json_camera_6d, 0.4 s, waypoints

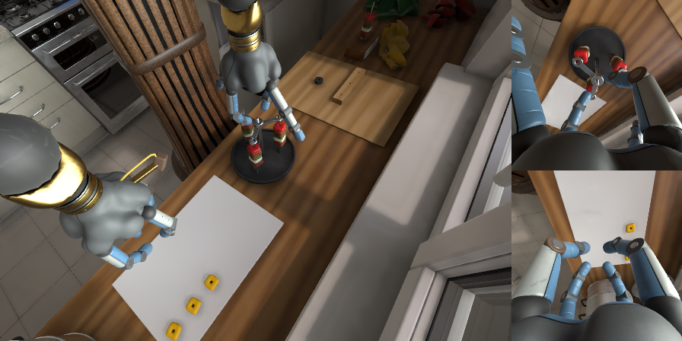R -219 125 478, 11 50 86, -3 86 -50, 42, tips 0 -31 179, 30 0 179, 0 31 179, -31 0 179. L 1 -150 596, 11 51 86, 70 -65 30, 41, tips 0 30 179, 142 0 161, 0 -30 179, -140 0 163. Camera 637, -11 -50 -86
{"right": {"position": [-0.219, 0.125, 0.478], "rotation": [0.993, -0.034, -0.111, -0.027, 0.864, -0.503], "gripper": 0.042, "thumb": [0.000, -0.031, 0.179], "index": [0.030, 0.000, 0.179], "middle": [0.000, 0.031, 0.179], "ring": [-0.031, 0.000, 0.179]}, "left": {"position": [0.001, -0.150, 0.596], "rotation": [-0.710, -0.563, 0.422, 0.695, -0.654, 0.298], "gripper": 0.041, "thumb": [0.000, 0.030, 0.179], "index": [0.142, 0.000, 0.161], "middle": [0.000, -0.030, 0.179], "ring": [-0.140, 0.000, 0.163]}}

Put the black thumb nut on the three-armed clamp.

{"right": {"position": [-0.220, 0.125, 0.477], "rotation": [0.993, -0.033, -0.110, -0.027, 0.863, -0.504], "gripper": 0.042, "thumb": [0.000, -0.031, 0.179], "index": [0.030, 0.000, 0.178], "middle": [0.000, 0.031, 0.179], "ring": [-0.031, 0.000, 0.179]}, "left": {"position": [-0.001, -0.159, 0.582], "rotation": [-0.711, -0.565, 0.419, 0.695, -0.654, 0.297], "gripper": 0.041, "thumb": [0.000, 0.030, 0.179], "index": [0.146, 0.000, 0.158], "middle": [0.000, -0.030, 0.179], "ring": [-0.145, 0.000, 0.158]}}
